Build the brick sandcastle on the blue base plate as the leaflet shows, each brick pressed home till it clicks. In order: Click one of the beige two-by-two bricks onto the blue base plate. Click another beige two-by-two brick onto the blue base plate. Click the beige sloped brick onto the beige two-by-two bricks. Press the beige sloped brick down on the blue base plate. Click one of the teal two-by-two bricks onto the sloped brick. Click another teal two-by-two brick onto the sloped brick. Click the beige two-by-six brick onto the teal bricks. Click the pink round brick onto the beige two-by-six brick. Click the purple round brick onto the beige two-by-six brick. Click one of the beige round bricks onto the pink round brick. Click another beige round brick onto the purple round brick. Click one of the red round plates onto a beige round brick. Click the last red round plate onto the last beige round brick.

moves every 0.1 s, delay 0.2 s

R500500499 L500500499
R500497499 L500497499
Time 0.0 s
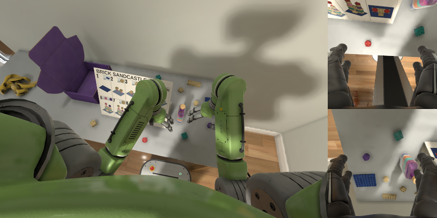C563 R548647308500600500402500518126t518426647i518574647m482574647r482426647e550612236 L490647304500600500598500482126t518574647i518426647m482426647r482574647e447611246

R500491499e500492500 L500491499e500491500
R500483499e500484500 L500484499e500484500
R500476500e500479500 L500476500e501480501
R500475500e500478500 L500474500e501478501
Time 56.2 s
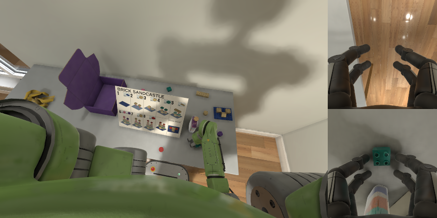C563 R552716299500600500405500468043t518471647i518530647m482529647r482470646e550638223 L375666256500600500482500402046t518531647i518469647m482469647r482531647e448630253

Rt500502500i500495500m500496500r500505500
Rt500511495i500482493m500485494r500515494
Rt500523488i500465482m500470483r500529484
Rt500532482i500456472m500461474r500538475
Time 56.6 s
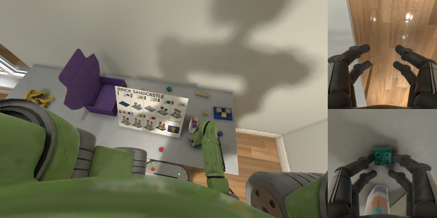C563 R552716299500600500405500468028t518478647i518523647m482518647r482481646e550638223 L375666256500600500482500402046t518531647i518469647m482469647r482531647e448630253

Ri500457474m500473482r500527483
Rt500533483i500455473m500474484r500527484
Rr500526484
Ri500454472
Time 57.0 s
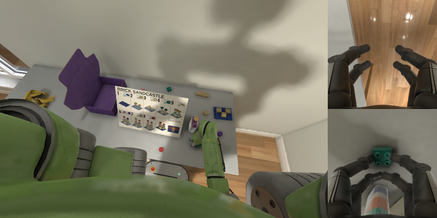C563 R552716299500600500405500468024t518481645i518521646m482504639r482495640e550638223 L375666256500600500482500402046t518531647i518469647m482469647r482531647e448630253

hold
hold
hold
R500500500
R500500501
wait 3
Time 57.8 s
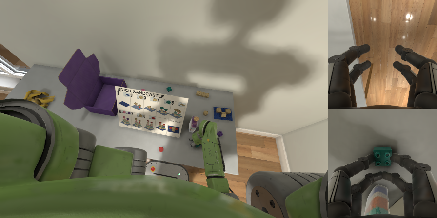C563 R552716299500600500405500468024t518481645i518521646m482505640r482495640e550638223 L375666256500600500482500402046t518531647i518469647m482469647r482531647e448630253

R501489499
R501476499
R501461500
R503451499500499500500
R506445499
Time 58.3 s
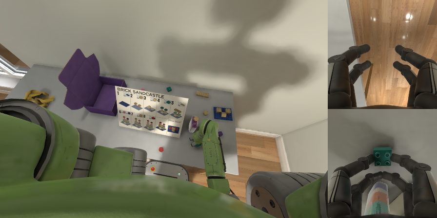C563 R552709299500600500405500468024t518481645i518521646m482505640r482495640e550637222 L375666256500600500482500402046t518531647i518469647m482469647r482531647e448630253

R508445499501498501500
R512446503
R516448510
R516453522499501500500
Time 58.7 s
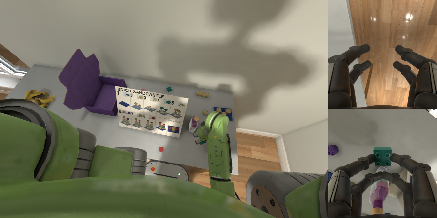C563 R555686299499600503406500465024t518481645i518521646m482505640r482495640e549632222 L375666256500600500482500402046t518531647i518469647m482469647r482531647e448630253

R515459533500502500500
R515467543500503500500
R514474548499503500500
R513480547499503500500
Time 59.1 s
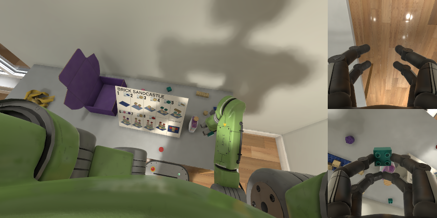C563 R561667309499600503406500467024t518481645i518521646m482505640r482495640e551626238 L375666256500600500482500402046t518531647i518469647m482469647r482531647e448630254

R512483542
R509487531e506487530 Le500501500
R506491519
R502496508
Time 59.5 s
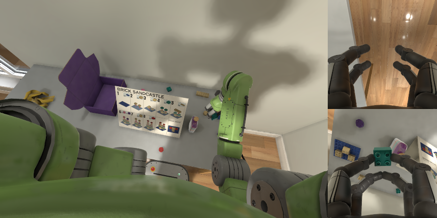C563 R566659328498600501404499470024t518481645i518521646m482505640r482495640e554619256 L375666256500600500482500402046t518531647i518469647m482469647r482531647e447630253

hold
R500500499
hold
B501501500
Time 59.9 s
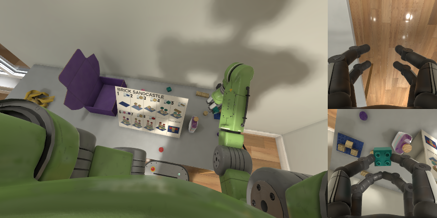C563 R567658332499600502404499470024t518481645i518521646m482505640r482495640e555619259 L375667256500600500482500402046t518531647i518469647m482469647r482531647e447631253

B507505500
B518513500
B529522500
B539529500
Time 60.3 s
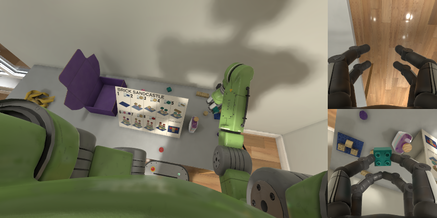C563 R567658332498600502405499470024t518481645i518521646m482505640r482495640e553619262 L375666257500600500482500402046t518531647i518469647m482469647r482531647e446631257

B545534500
B548536500
B546534501
B541530501
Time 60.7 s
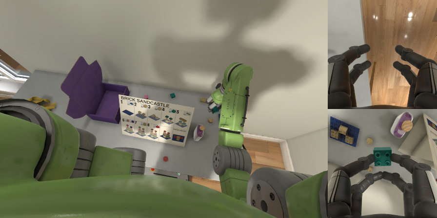C563 R567659332499600502405499470024t518481645i518521646m482505640r482495640e553619262 L375667257500600500482500402046t518531647i518469647m482469647r482531647e446631257

B532524500
B521516500
hold
hold
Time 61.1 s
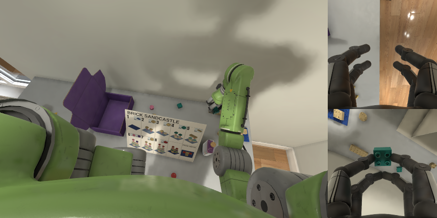C564 R568659330499600501405499470024t518481645i518521646m482505640r482495640e555619256 L376667255500600499482499402046t518531647i518469647m482469647r482531647e448630251

hold
hold
hold
hold
